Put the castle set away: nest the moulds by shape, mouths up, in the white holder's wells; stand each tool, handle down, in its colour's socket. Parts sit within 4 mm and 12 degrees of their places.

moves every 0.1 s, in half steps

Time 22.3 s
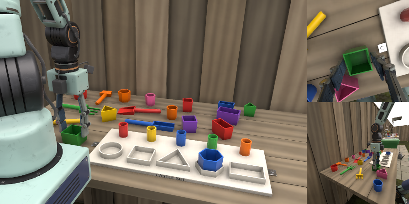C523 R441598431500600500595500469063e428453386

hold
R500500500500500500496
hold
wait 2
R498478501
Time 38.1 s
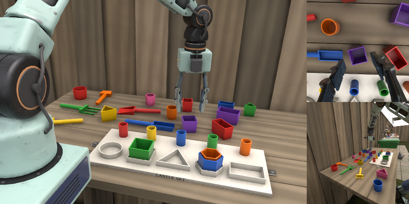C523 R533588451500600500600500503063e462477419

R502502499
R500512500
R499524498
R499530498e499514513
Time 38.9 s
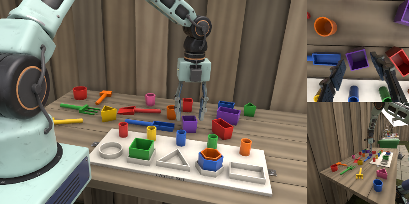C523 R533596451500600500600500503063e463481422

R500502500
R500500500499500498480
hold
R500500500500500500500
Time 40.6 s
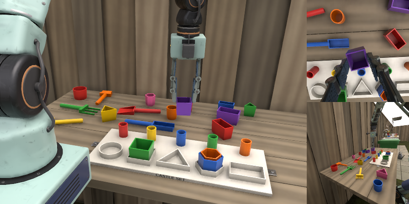C523 R524575441500600501600500493046e452465408

R430488419498514501500e451450433
R427496414499516502500e458452422
R427500414499516502500
R429500416496514501500
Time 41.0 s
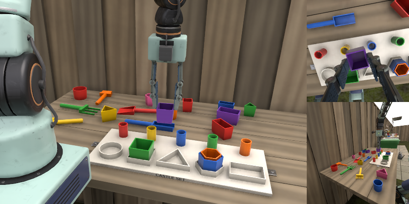C523 R509573423501600501598500482046e442454390

R432504419496512501500
R438510426499512502500
R454518446
R473522468
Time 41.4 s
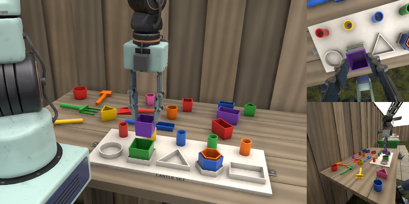C523 R497575409500600501597500475046e444448366

R488514487
hold
R500500500
hold
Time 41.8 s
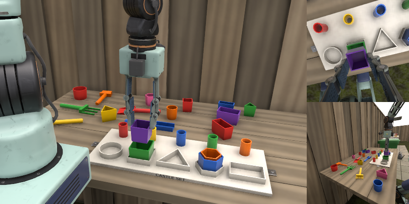C523 R495577406500600500597500474046e444448365

R500502500
R499514502
R499530504499502498500
R502538506
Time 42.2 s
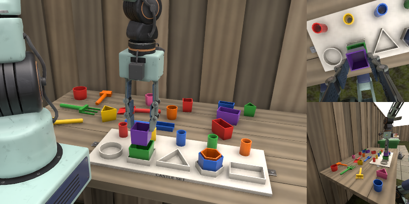C523 R494580406500600500597500474046e442449372

R502540501
R500538500
R500536500
R500528500
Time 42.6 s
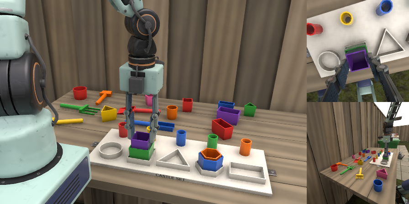C523 R495588406500600500596500474046e442452384

R500520500
hold
R500502500500500500510
R500500500500500500506
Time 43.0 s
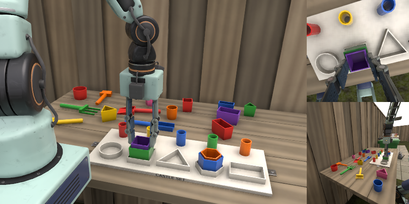C523 R495592406500600500596500474046e443453387

hold
hold
hold
hold
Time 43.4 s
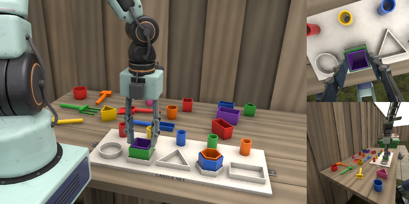C523 R495592406500600500596500474052e443453387

R501480502e490494484
R500462508e483488469
R501462535500502500500e482496488
R503474565500504500500e484508525
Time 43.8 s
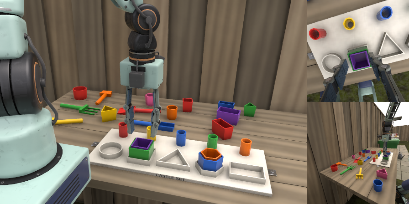C523 R495585412501600500596500473052e440452383

R507486594500508500500e483522559
R506494606500512500500
R506498614500512500500
R506500614500512500500
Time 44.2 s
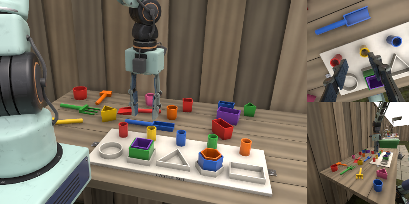C523 R496584435501600499594499465052e436458398

R508500612502514501500
R508500612502514501500e494548570
R508500614502512499500
R507500616502512499500
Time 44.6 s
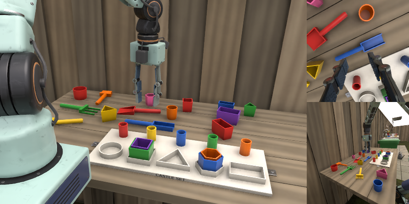C523 R497584460500600499590499456052e435469414

R508498614502514499500
R509498611502514499500
R508500614502514499500e515562554
R508500614504512499500e521568554
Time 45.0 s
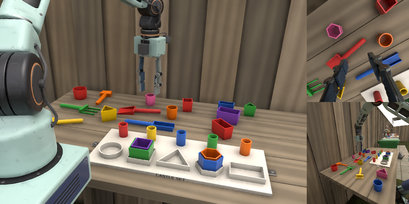C523 R499584481500600499585499448052e438482427

R508504608504510499500e530568548
R508508599502508499500e536570542
R506516575
R504522546504502501500
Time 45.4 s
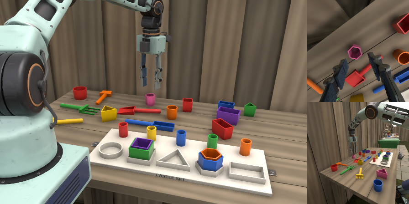C523 R499587503500600498582499443052e445497436

R503514520
hold
hold
hold
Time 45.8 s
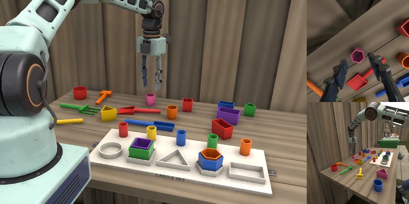C523 R500588504500600500582501443052e446499437

R498512501
R496526501499500498500
R498532499
R500530500500498500500
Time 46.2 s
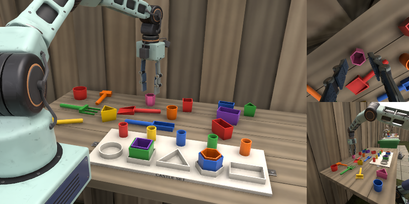C523 R499593504500600500582500443052e445500438

R500522500
R500516500
hold
hold
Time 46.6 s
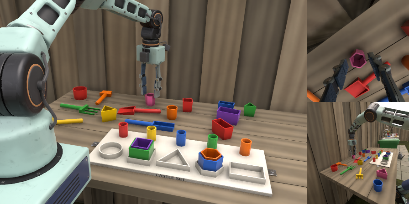C523 R499596504500600500582500443052e446502439

hold
R500500500500500500481
hold
hold
hold
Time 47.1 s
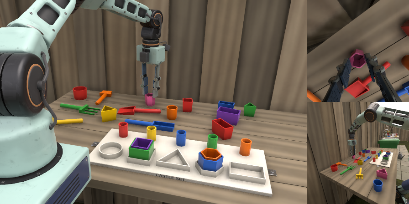C523 R499596504500600500582500443036e446502439

hold
hold
R500500500500500500494
hold
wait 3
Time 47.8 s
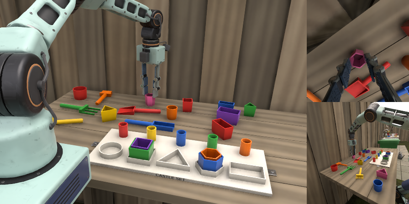C523 R499596504500600500582500443036e446502439

R500480500
R501456498
R504428491
R508418477498502501500e492462479
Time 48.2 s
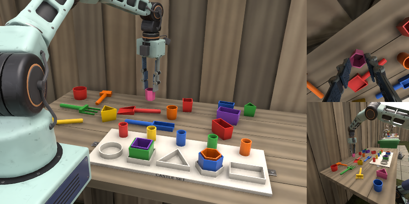C523 R500587504500600500582500443036e445497436

R517422450498504501500
R526442427500504500500
R532462411500504500500
R534478404498506501500
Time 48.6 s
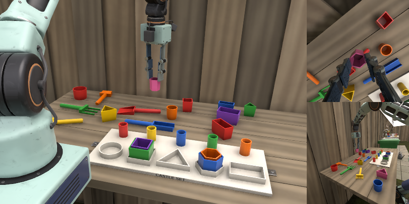C523 R504574492500600501581500441036e443485429

R533492402498506501500
R535498401498506501500e497462468
R537500399e500468471
R535502401498504501500
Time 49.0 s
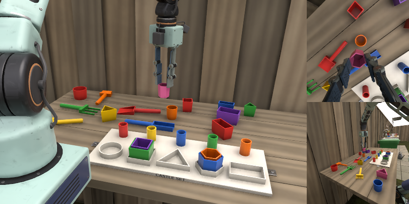C523 R513573468500600501578501438036e443475421

R535500401498506501500
R535500401498506499500
R535500401498506499500
R535500401498506501500
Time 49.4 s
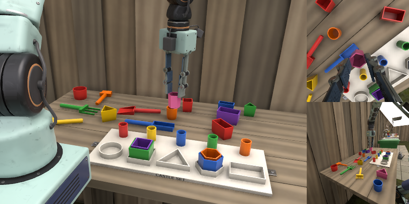C523 R519573449500600500576500435036e446468413

R535500401500504500500e519480472
R536500403500504500500
R536500403498506501500
R535500401498506501500
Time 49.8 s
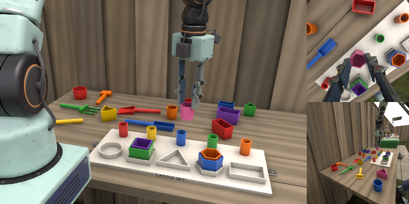C523 R528573425500600500573501432036e451464407

R535500401
R535500401499504498500e529492478
R535504408e529498484
R531510417498504501500
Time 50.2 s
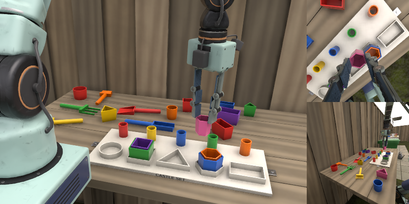C523 R536573404500600501571500430036e458462401

R523516438
R513520463
R505514486499500498500
hold
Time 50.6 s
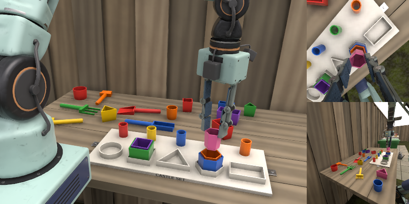C523 R539577394500600500570500429036e463463400

R500500500
hold
R500502500
R498516499500498500500
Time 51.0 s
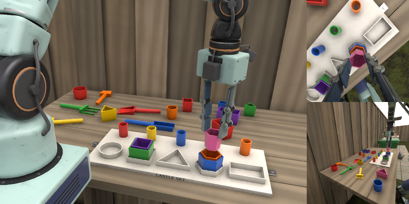C523 R539577394500600500570500429036e463463400

R497530497
R499538496
R499538498502500499500
R500538500
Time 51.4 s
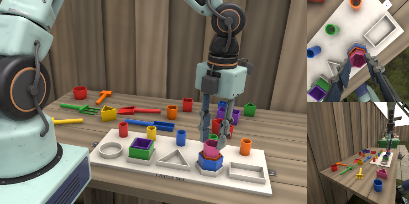C523 R539585394500600501571501430036e466465402

R500536500
R500528500
R500518500
R500508500
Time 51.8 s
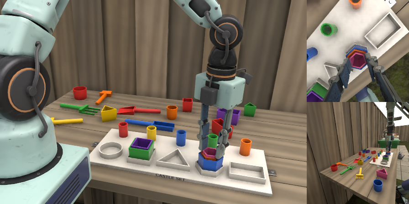C523 R539591394500600501571501430036e469467403

R500502500500500500510
R500500500500500500505
hold
hold
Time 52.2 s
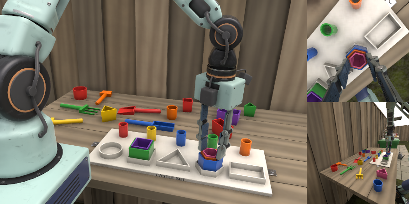C523 R539591394500600501571501430041e469467403

hold
hold
R501482502
R500464508500498500512e479490499
R498466538500496500500
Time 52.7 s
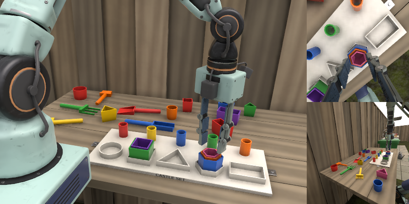C523 R539586395500600501572501430044e467466403

R496478569500492500500
R497490594498484501500
R498496606500478500500
R497500611500476500500e487522537
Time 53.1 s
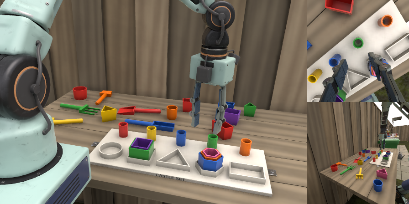C523 R538584416500600500580500440053e463468408

R495500613500474500500e490526538
R496500615500474500500e493528535
R497500611502474499500e497530534
R497500613502474499500
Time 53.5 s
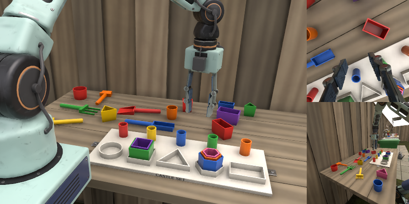C523 R537584441500600500590500457053e461475416

R497500611502474499500
R497500611502474499500
R497500611502474499500
R497500613500474500500
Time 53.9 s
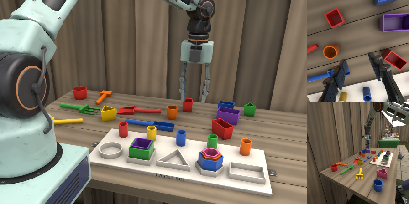C523 R536584465500600499597500475053e464483423

R497500613502476499500e518558537
R496504609502480499500
R498510598502484499500
R501518572502490499500
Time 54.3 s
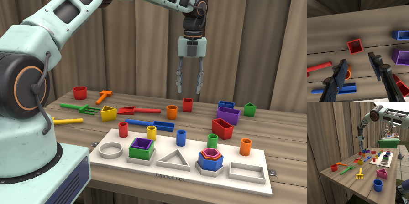C523 R535585485500600499599500488053e469497431

R499524544
R501516520
hold
hold
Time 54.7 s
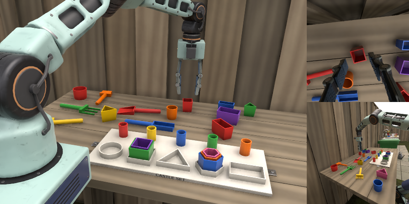C523 R535588491500600500599500490053e472503433

hold
R500512500
R502524499500498500500
R502530499
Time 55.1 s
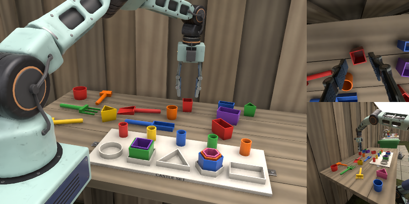C523 R536592491500600500600500491053e472504433

R502528499
R500522500
R500514500502500499500
R500506500
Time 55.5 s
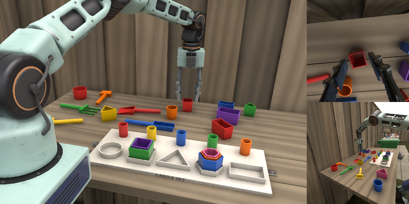C523 R536596491500600500600500491053e472505433

hold
hold
R500500500500500500480
hold
hold
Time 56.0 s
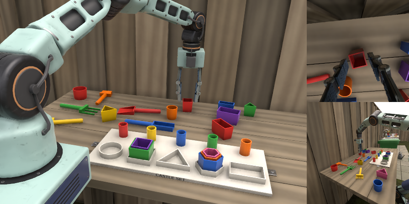C523 R536596491500600501600500491046e472505433

hold
hold
hold
R500500500500500500494
hold
